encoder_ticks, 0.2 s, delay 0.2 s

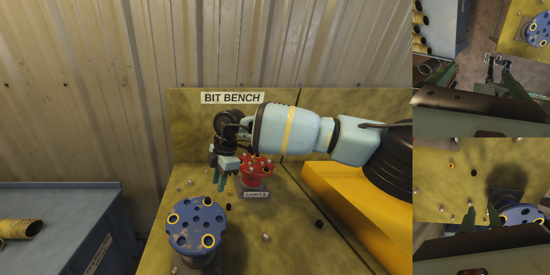R joints 139 14 -102 74 -66 83 -53, 575 -38 150, -4 12 -99, -94 -34 -1, 28. L joints 36 133 36 113 -33 100 -138, 315 296 384, 0 0 -100, 0 -100 0, 110. Torso joints 337. Base. Head 0 24. Camera 229 0 472, 91 0 -41, 0 -100 0
3633,2211,882,2888,1299,2987,1443,28,2461,3566,2456,3333,1668,3190,474,110,337,0,0,2048,2048,2324

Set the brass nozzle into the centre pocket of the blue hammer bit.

3587,2131,801,2735,1178,3005,1295,30,2461,3566,2455,3334,1668,3190,474,110,337,0,0,2048,2048,2324
